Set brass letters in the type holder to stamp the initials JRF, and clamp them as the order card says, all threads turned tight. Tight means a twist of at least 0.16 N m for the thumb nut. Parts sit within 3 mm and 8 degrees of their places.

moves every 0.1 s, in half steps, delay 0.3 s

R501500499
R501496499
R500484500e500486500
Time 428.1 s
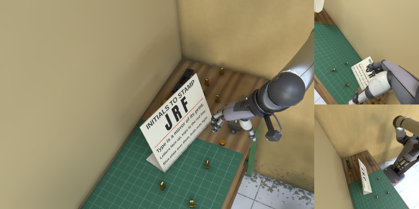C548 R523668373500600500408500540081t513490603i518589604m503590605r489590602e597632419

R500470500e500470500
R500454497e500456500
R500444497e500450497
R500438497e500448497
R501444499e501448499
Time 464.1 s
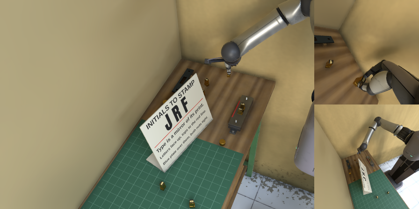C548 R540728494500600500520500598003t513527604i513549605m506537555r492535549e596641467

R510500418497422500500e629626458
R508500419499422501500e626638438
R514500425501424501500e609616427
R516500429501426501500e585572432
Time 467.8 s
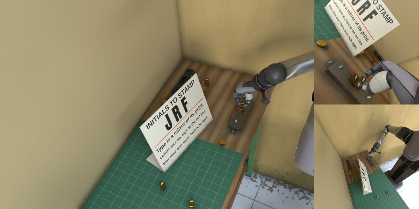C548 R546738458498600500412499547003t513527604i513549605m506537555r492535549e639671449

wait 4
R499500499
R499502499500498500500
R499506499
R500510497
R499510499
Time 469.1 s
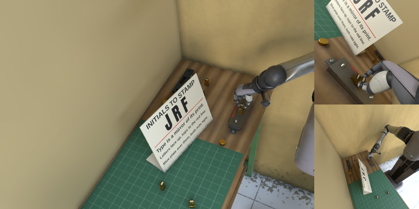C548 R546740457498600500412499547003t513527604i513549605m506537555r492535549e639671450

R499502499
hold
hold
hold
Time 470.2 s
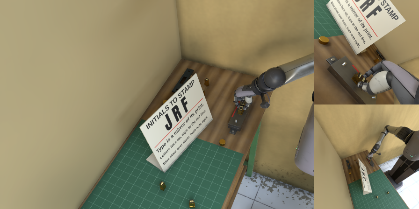C548 R546742457498600500412498547003t513527604i513550605m506537555r492535549e638672450

Rt500493500i499509500m500500502r500500502
Rt500487500i500514500m500501503r500499504
Rt500490500i500512500m500500504r500499504
Rm500500505r500499504
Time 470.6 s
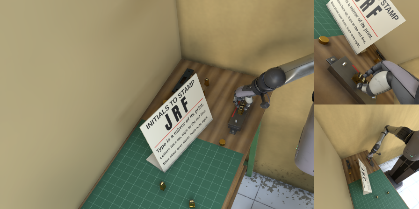C548 R546742457498600500412498547009t513523604i513553606m506537555r492535549e638672450

hold
Rt500499500r500500502
Rm499500501
hold
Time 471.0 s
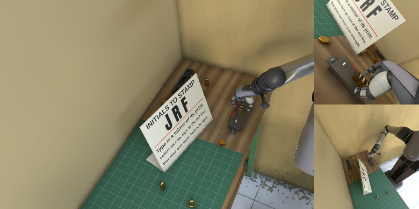C548 R546742457498600500412498547026t513513604i513566606m506537560r492534554e638672450

R500498497m500500501
R500488497
R499474499
R499456499
R499438499
R499436499
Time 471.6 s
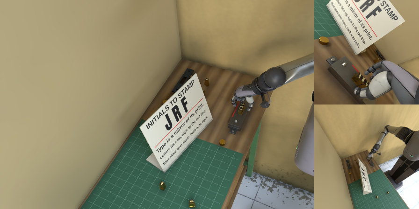C548 R546741457498600500412499547027t513512604i513566606m505537562r492534555e638671450

R499450499
R499472499
R499488499
hold
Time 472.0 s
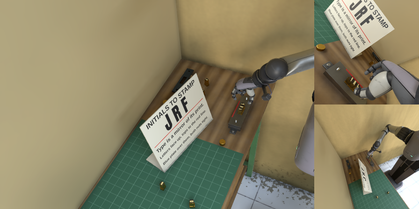C548 R546731457498600500412498547027t513512604i513566606m505537562r492534555e641669448

R499498499
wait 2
Rt500499500i500502500
Rt500494501i501507501m499501510
Rt500487501i504515501m498511529
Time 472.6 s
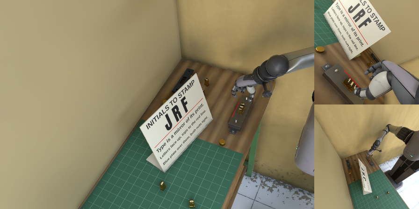C548 R546728457498600500412498547027t513512604i513566606m505537562r492534555e642669448

Rt500481499i505518499m499537539
Rt500484498i505515498m501549531
Rt500490498i504507498m502540514
Rm501522502
Rm500508499
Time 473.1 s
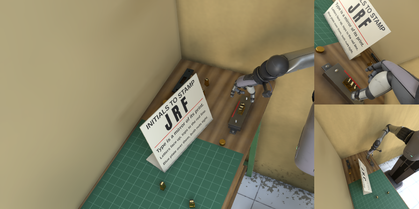C548 R546728457498600500412498547052t513500605i516582606m504548592r492534555e642669448

Rm500503499
R497500500
R495500511504504501500
R488500530507508504500
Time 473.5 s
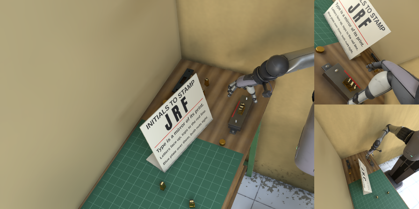C548 R546728457498600500412498547081t513490603i520589604m505589606r492534555e642669448

R481500554510512510500e485488516
R473500577513516515500e478476526
R464496595517518519500e467468535
R453490607519516524500e456466540
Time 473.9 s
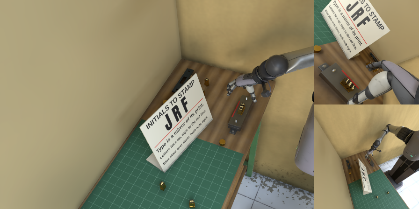C548 R546729460497600502413497549081t513490603i520589604m505590605r492534555e641669448

R443482614520510528500e447460543
R430476613518502531500e434460545
R420472603515494531500
R410472588510486527500
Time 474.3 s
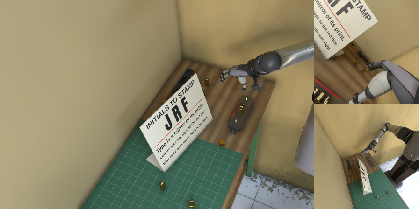C548 R539728476487598512419482556081t513490603i520589604m505590605r492534555e635664454

R404476571505478521500
R402482553497472511500
R406494534490472502500
R414504523486474489500
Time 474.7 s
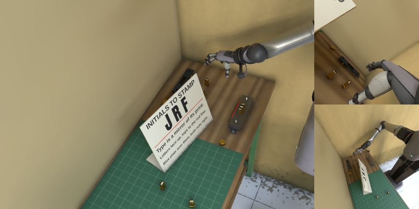C548 R525724496468593521423462552081t513490603i520589604m505590605r492534555e622656463

R421512516484480479500e387484511
R431516514485486472500e394492501
R444520512487496468500e399502495
R455520512491506466500e411504489
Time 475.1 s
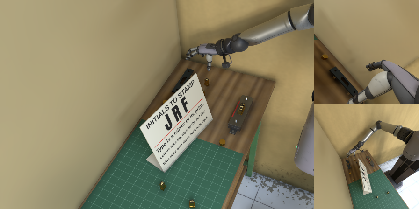C548 R508722504464593510416463540081t513490603i520589604m505590605r492534555e602652468

R463516512494510469500e419506486
R469510512497514472500e432508484
R476506510500516477500e445508486
R483504509501514482500
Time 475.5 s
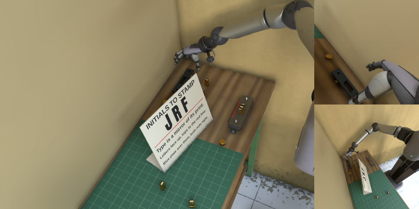C548 R497726507481598500409483537081t513490603i520589604m505590605r492534555e583651467

R489500506501510487500
R494500503501506493500
R499498499
hold
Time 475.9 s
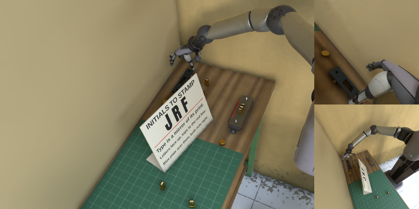C548 R493728509497600499411498545081t513490603i520589604m505590605r492534555e572653464

hold
hold
hold
hold
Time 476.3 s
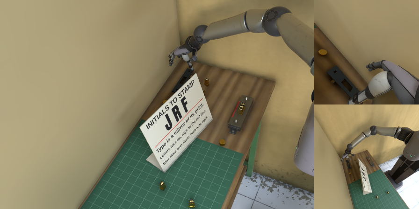C548 R492729509500600500412500548081t513490603i520589604m505590605r492534555e570653463

R503496497
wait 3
R500520497t500503501i500495501m500497500
R501544496t500511501i500487501m500488500
R501558496t500511501m500488500
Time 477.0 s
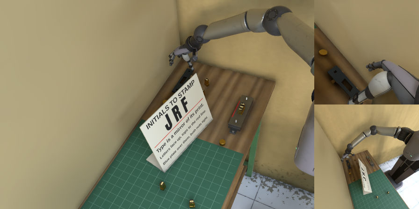C548 R492728509500600500412500548081t513490603i520589604m505590605r492534555e570652464

R500552497t500505500i500496500m500495500
R501534499t500503500i500498500m500496500
Ri500499500m500498500
Rt500506501i500496500m500496500r500500498
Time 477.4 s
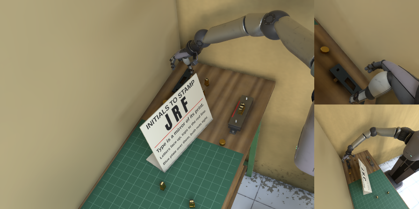C548 R492735509500600500412500548067t513499605i520577606m505580605r492534555e568656463

Rt500501500i500501500m500499500r499500500
Rt500505500i500499500m500497500r500500499
Rt500498500i500501500m500499500r500500501
Rt500503500i500497500m500497500r500500499
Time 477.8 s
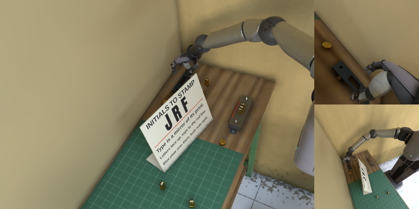C548 R492739509500600500412500548061t513502605i520575606m505576605r492534555e567660462

Rt500498500i500501500m500501500r500500501
Ri500501500
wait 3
R500506497t500502500i500496500m500495500
R500514500
R499526499m500495500
R500534500i500496500m500495500
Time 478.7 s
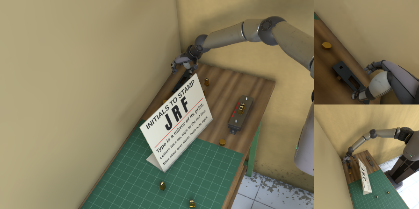C548 R492739509500600500412500548060t513503605i520575606m505575605r492534555e567660462

R501538499t500502500i500496500m500495500
R501536499i500496500m500495500
R500526497i500496500m500495500
R500516497t500502500i500495500m500495500
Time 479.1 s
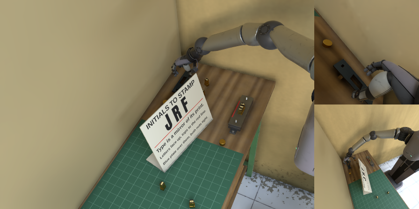C548 R492744510500600500412500548053t513505605i520571606m505569605r492534555e566664461

Ri500495500m500495500
Rt500502500i500494500m500495500
Rt500502500i500494500m500499500
Rt500503500i500494500m500501500
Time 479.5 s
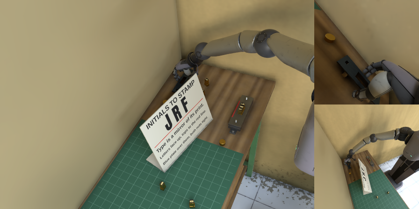C548 R492749510500600500412500548045t513507605i520566606m505563605r492534555e564670459

Rt500503500i500494500
Rt500504500i500493500
Rt500505500i500493500
Rt500502499i500498499m500499499
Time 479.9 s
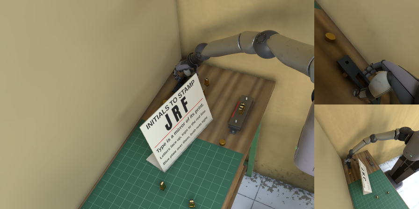C548 R492750510500600500412500548038t513509605i520559606m505560606r492534555e564670458

Rt500508499i499496498m500496499r500500499
Rt501513498i499493497m500494498r500500497
Rt501519497i499490497m500492498
hold
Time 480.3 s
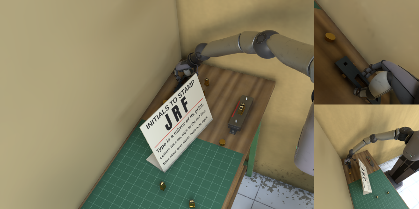C548 R492750510500600500412500548034t513511605i520555606m505561605r492534555e564670458

Rt502518496i498487496m500494498r500500498
Rr500500498
Rr500500498
Rr500500498
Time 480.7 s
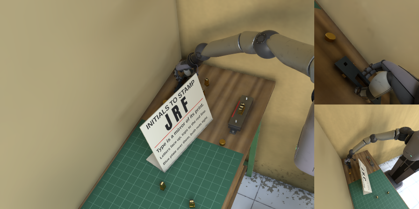C548 R492750510500600500412500548029t512514604i521555606m505556604r492534552e564670458

hold
R500492497r500501498
R500474497
R503450497501498501500
R515422490501488501500t503518497r500501499
R532406481500472500500e577432538
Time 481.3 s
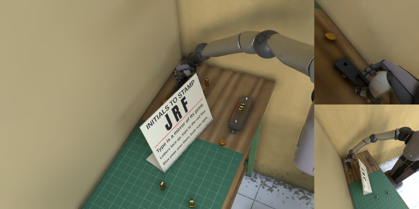C548 R492749510500600500412500548029t512514604i521555606m505556604r492535549e564670458

R557410466499448499500
R580426455499426499500
R592450447500410500500
R595470444500404500500
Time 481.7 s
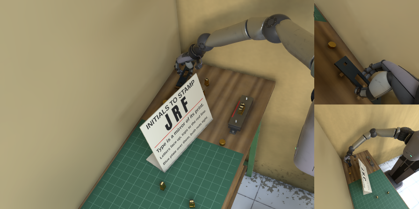C548 R495736508500600500408500538029t513514604i521554606m505556604r492536548e571659464

R592484444500404500500
R588492443499404501500
R581496442499404501500
R574496441499404501500
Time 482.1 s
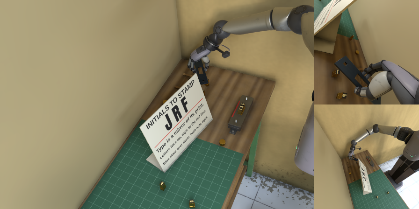C548 R512728499501600501401501485029t513513604i520554606m505556604r492536548e590657468

R565496441499404499500
R558498442499404499500
R551498441499404499500
R547498440499404499500e493508499
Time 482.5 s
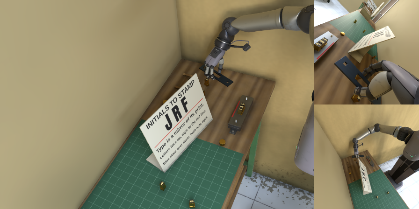C548 R526728489500600501426500432029t513513604i520554606m505556604r492536548e598657468

R541498440499404499500e490504499
R538500440499404499500
R536500440499406499500
R531500439499406499500
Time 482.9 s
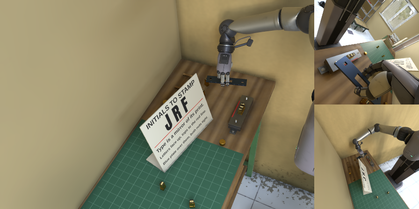C548 R535728479500600501478501403029t513513604i520554606m505556604r492536548e597657468

R530498440500406500500
R529500441500408500500
R527500446500416500500
R525504451500426500500e492502500
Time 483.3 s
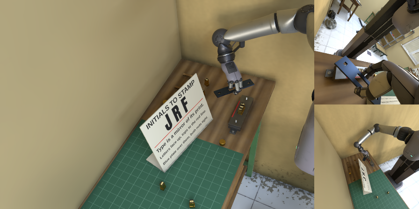C548 R542728468500600500537500407029t513513604i520554606m505556604r492536548e595657468

R518508461500442500500e494506500
R512510473500460500500
R507506484499478499500
hold
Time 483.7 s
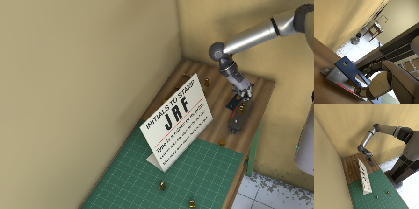C548 R546729459499600500578501437029t513513604i520554606m505556604r492536548e593656468

R501500496
hold
hold
hold
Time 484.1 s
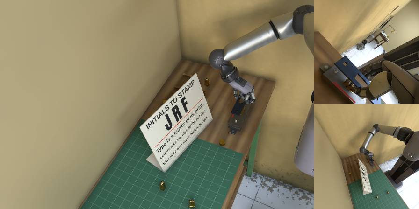C548 R548731456500600500586500449029t513513604i520554606m505556604r492536548e592657468

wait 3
R500508497503498500500
R499520496504498499500
R499530496504498499500
R497532497t504519496i498487496r500501499
R500528497
